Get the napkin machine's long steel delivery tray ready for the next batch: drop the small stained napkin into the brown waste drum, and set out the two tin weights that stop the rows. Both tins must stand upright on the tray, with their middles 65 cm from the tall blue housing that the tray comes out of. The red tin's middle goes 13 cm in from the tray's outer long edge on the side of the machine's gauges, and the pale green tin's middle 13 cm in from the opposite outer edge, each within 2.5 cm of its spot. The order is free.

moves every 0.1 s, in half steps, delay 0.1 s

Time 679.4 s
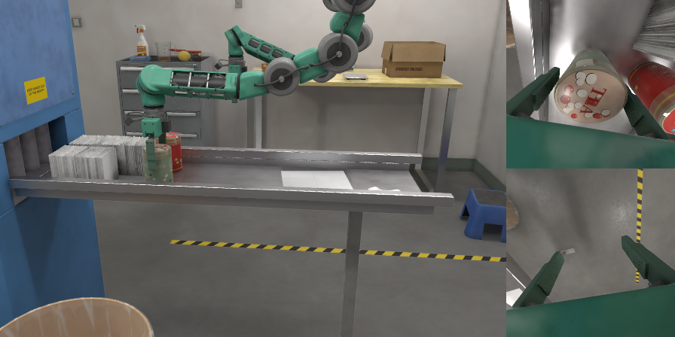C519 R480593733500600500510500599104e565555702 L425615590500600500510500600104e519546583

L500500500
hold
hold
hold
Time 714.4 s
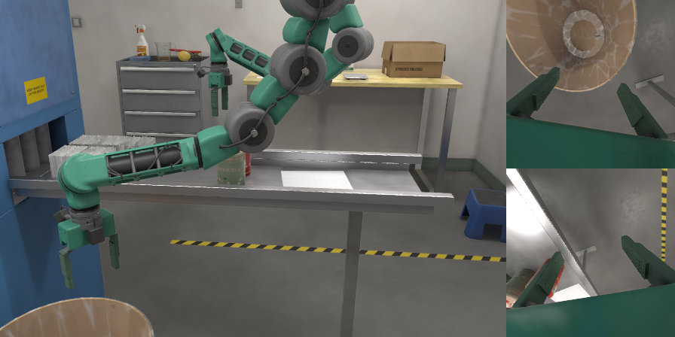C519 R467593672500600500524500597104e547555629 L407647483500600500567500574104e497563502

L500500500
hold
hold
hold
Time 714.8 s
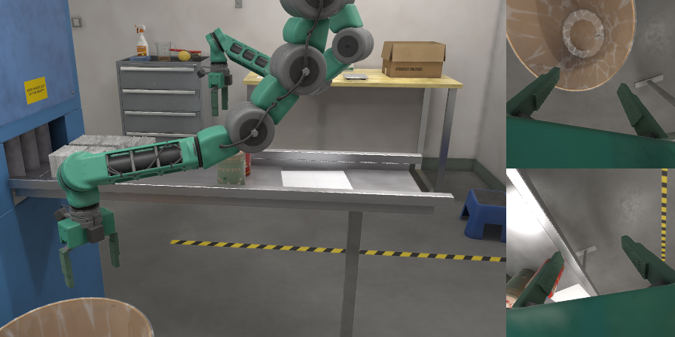C519 R467593672500600500524500597104e547555629 L407647483500600500567500574104e497563502

hold
hold
hold
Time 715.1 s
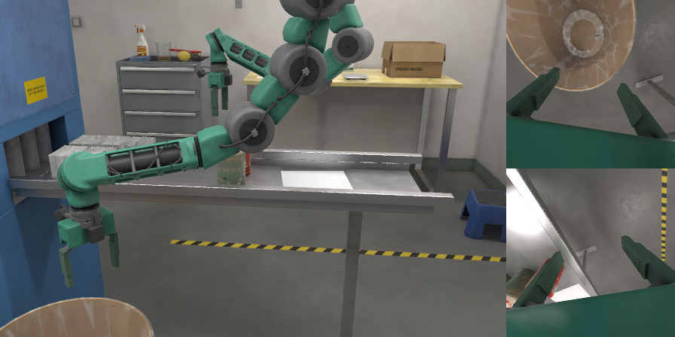C519 R467593672500600500524500597104e547555629 L407647483500600500567500574104e497563502

hold
hold
hold
hold
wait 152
done
